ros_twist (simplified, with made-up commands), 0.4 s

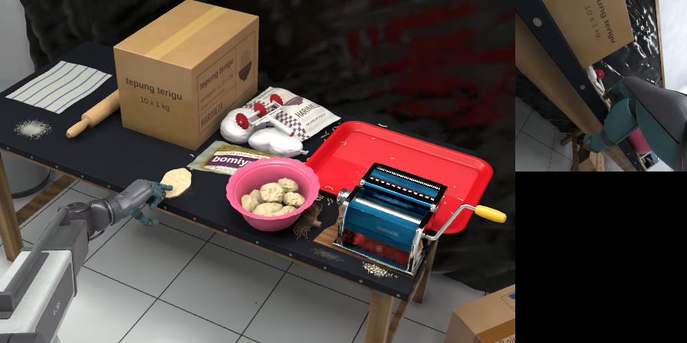R 389 667 533, 73 9 -68, 54 53 65, 48, tips 15 3 122, 16 95 121, 7 36 87, -9 31 78, -19 32 71. Camera 210 -655 1632, 24 76 -60, 96 -29 2

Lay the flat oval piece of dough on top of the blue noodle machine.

twist: {linear: {x: -0.032, y: -0.039, z: -0.001}, angular: {x: 0.00, y: 0.00, z: 0.00}}
gripper: {position: 0.033}
thumb: {thumb_x: 0.000, thumb_y: 0.000, thumb_z: 0.000}
index: {index_x: 0.001, index_y: -0.004, index_z: 0.001}
middle: {middle_x: 0.000, middle_y: 0.000, middle_z: 0.000}
ring: {ring_x: 0.000, ring_y: 0.000, ring_z: 0.000}
little: {little_x: 0.000, little_y: 0.000, little_z: 0.000}
